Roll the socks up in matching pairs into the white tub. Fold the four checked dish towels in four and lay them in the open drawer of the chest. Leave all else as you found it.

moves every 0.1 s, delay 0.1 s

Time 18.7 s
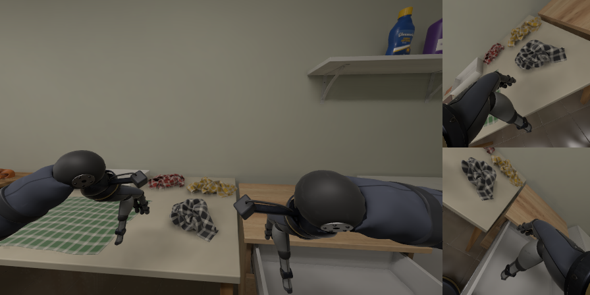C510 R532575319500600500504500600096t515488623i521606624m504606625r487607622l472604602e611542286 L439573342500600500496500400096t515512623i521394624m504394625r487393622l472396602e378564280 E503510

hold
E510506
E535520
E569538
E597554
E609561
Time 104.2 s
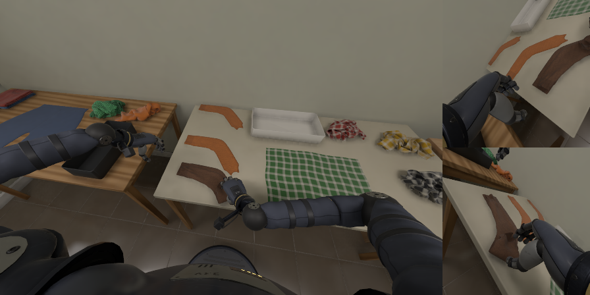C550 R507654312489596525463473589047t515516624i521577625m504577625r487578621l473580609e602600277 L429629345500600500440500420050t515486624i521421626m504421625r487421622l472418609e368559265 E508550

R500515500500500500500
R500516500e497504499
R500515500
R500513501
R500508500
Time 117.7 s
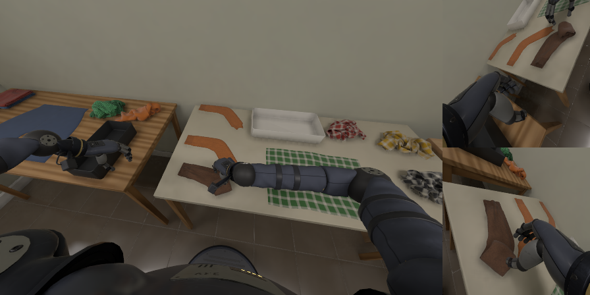C550 R501646328496600507449492586050t515515625i521579626m504579625r487580621l472581609e595589290 L400625331500600499432500426050t515486624i521421626m504421625r487421622l472418609e365546245 E508550

R501500499 L502500501 B501500504
R501500499 L502500501500501500500 B501500506
R502500499500501500500 L502500501 B501500508
R504500499 L503499502500501500500 B501500509
R505500498500501500500 L505499503 B501500510
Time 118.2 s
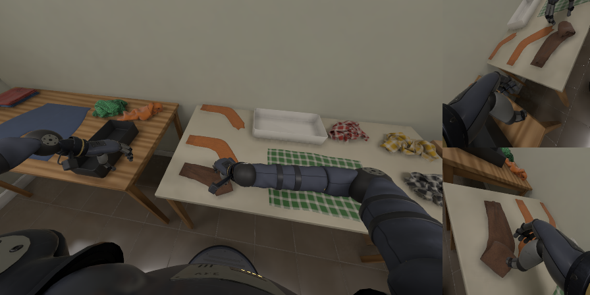C550 R502646328496600507450492586050t515515625i521579626m504579625r487580621l472581609e596589290 L401625332500600499432500427050t515486624i521421626m504421625r487421622l472418609e365546245 E508550

R506500498500502500500 L507500504500502500500 B502500511
R507500498500502500500 L509500504 B502500513
R509500498500502500500e506497498 L509500506500502500500 B502500514
R509500497500502500500 L509500506500503500500 B502500516
R510500497500503500500 L510500506501503499500 B502500517
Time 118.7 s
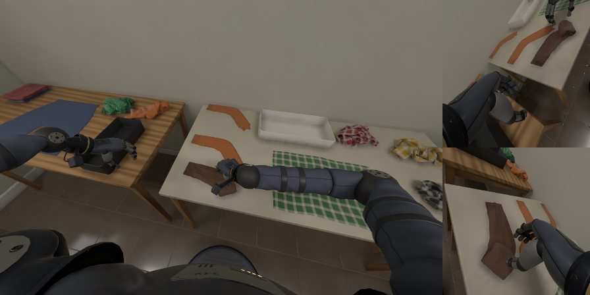C550 R506646327496600507453492588050t515515625i521579626m504579625r487580621l472581609e599589289 L405625334500600499429499429050t515486624i521421626m504421625r487421622l472418609e365549248 E508550

R511500497500503500500 L512500506501503500500 B502500518
R512500496500503500500 L513499507500503500500 B503500519
R513500496500503500500 L515499508500503500500 B503500520
R513500496500504500500 L515500509500503500500 B503500521
R514500495500504500500 L516500508500504500500 B503500521
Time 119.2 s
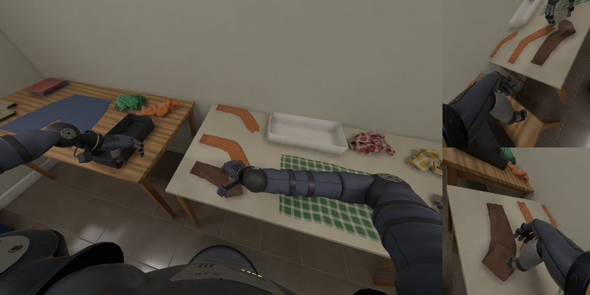C550 R511646325496600508457492590050t515515625i521579626m504579625r487580621l472581609e603589285 L411625338500600500426500433050t515486624i521421626m504421625r487421622l472418609e365551253 E508550

R514500495500504500500 L517500508500504500500 B503500522
R515500495500504500500 L518500509500504500500 B503500523
R515500494500504500500e510497493 L518500509500504500500 B503500524
R516500494500504499500 L519500509500504500500 B504500524
R516500493500504500500 L519500509500505500500 B504500524
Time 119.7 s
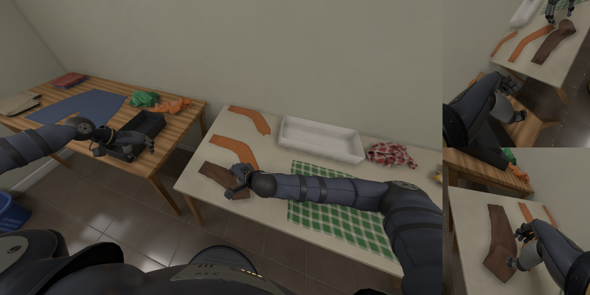C550 R519646322497600508464491593050t515515625i521579626m504579625r487580621l472581609e609589281 L420625342500600500421500439050t515486624i521421626m504421625r487421622l472418609e367556261 E508550

R516501493499505500500 L520500508500505500500 B503500525
R516500492500505500500 L521499508500505500500 B503500525
R516499492500505500500 L521499507500505500500e507505518 B504500525
R517500492500505500500 L522500508500504500500 B504500524
R517501492500505500500 L522500509501504500500 B503500524
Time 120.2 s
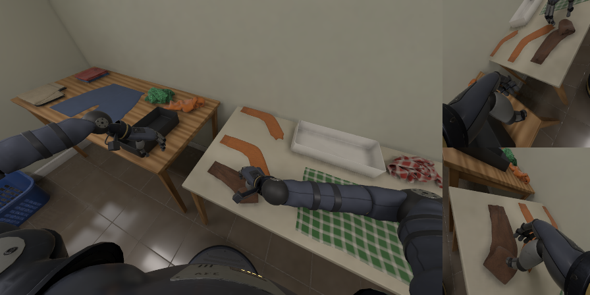C550 R529646318498600508474492596050t515515625i521579626m504579625r487580621l472581609e616588275 L432625348500600499415500447050t515486624i521421626m504421625r487421622l472418609e370562271 E508550

R516500491500504500500 L522500507500505500500 B503500524
R515499491500504500500 L521499506500505500500 B503500524
R515500491500505500500 L521500506500504500500 B503500524
R515500491500505500500e509496490 L521500506500504500500 B503500523
R515500491500504499500 L521500505500505500500 B503500522
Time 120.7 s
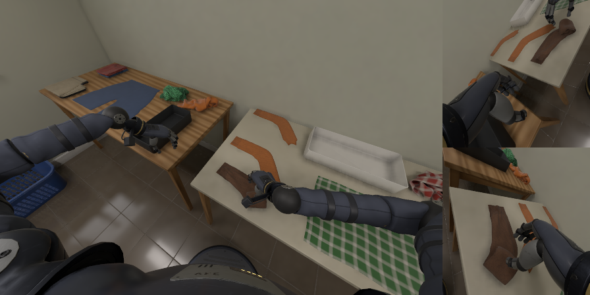C550 R537646313498600508482491598050t515515625i521579626m504579625r487580621l472581609e622587267 L444625351500600499411500454050t515486624i521421626m504421625r487421622l472418609e375566280 E508550

R515500491500504499500 L521500505500505500500 B503500521
R514500491499504500500 L520500505500504500500 B503500520
R513500491499504500500 L519500504501504500500 B503500519
R512500491500504500500 L519499503501504499500 B503500518
R512500492500504500500 L518499503500504499500 B503500517
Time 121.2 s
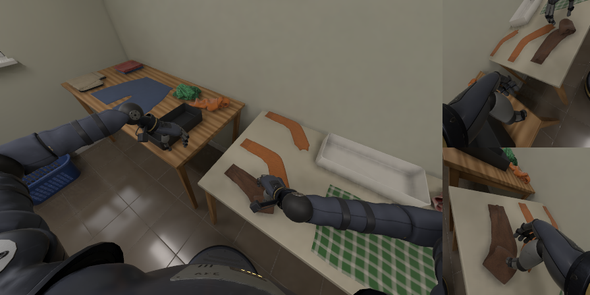C550 R544645309499600508489492599050t515515625i521579626m504579625r487580621l472581609e625585261 L454625354500600500408500461050t515486624i521421626m504421625r487421622l472418609e380568287 E508550

R511500492500504500500 L516500503500503500500 B502500516
R510501492500503500500 L516500503500503500500 B502500515
R509500492500503500500 L515500502500503500500e509500511 B502500514
R508500493500503500500 L514500502500503500500 B502500512
R507500494500503500500 L513500502500503500500 B501500510
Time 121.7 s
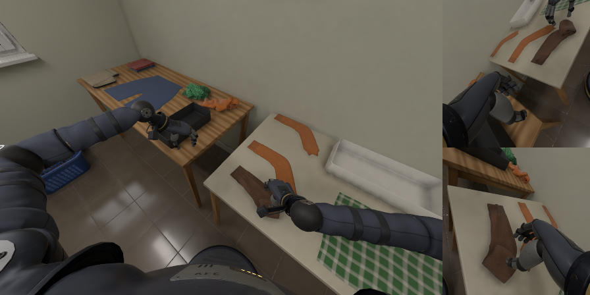C550 R550645305500600508496492600050t515515625i521579626m504579625r487580621l472581609e629584255 L463625356500600500405500467050t515486624i521421626m504421625r487421622l472418609e385570293 E508550

R507500495 L511500501500502500500 B501500509
R507500495500502500500 L510499501500502500500 B501500508
R506500495500502500500 L508500501 B501500506
R504500496500502500500 L508500501500502500500 B501500504
R503500497 L506500501 B500500503
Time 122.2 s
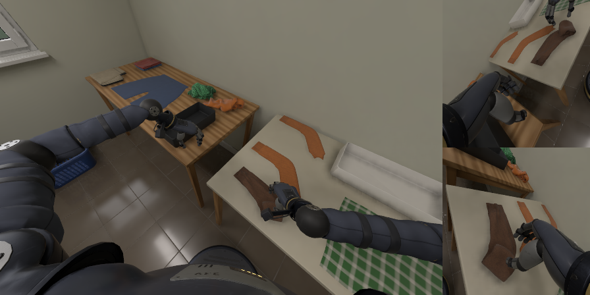C550 R554646302500600508500492600050t515515625i521579626m504579625r487580621l472581609e631583251 L469625356500600499404500471050t515486624i521421626m504421625r487421622l472418609e389571297 E508550

R503500498 L505500501
R502500498500501500500 L504500500
R502500498 L503499499500501500500
L502500500
hold
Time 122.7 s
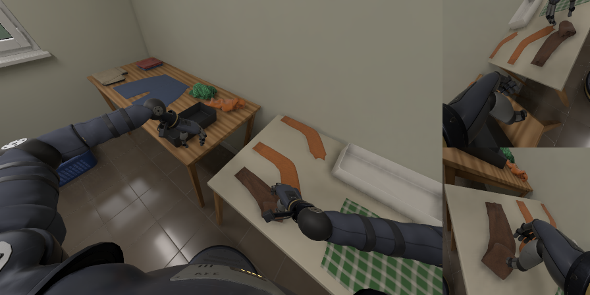C550 R555646301500600508502492600050t515515625i521579626m504579625r487580621l472581609e632583250 L471625357500600499404500473050t515486624i521421626m504421625r487421622l472418609e390572299 E508550

hold
hold
E494501
E474506
E447513
E427518
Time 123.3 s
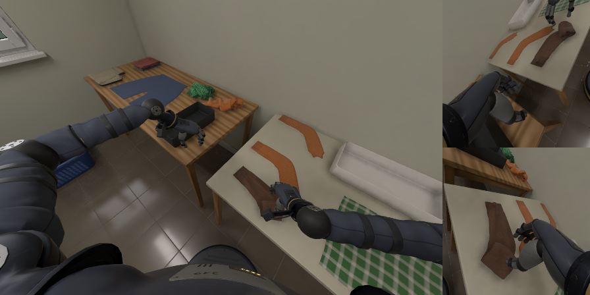C551 R553645302500600508499492600050t515515625i521579626m504579625r487580621l472581609e631582254 L468625356500600499404500471050t515486624i521421626m504421625r487421622l472418609e389572295 E506550

E428518
E450513
hold
hold
hold
